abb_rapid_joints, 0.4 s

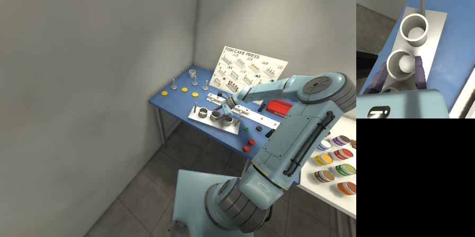R joints 40 50 41 103 2 61 44, 544 24 68, -11 72 -69, 99 16 0, 56. Torso joints 507. Camera 14 194 637, 61 8 -79, 13 -99 0
MoveAbsJ [39.8,49.6,40.7,102.7,2.4,60.5,44.1], vmax, fine, tool0;
g_MoveTo 56.1;
Set_torso [507.0];

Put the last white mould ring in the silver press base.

MoveAbsJ [39.6,50.4,40.3,102.8,2.5,59.7,43.9], vmax, fine, tool0;
g_MoveTo 46.4;
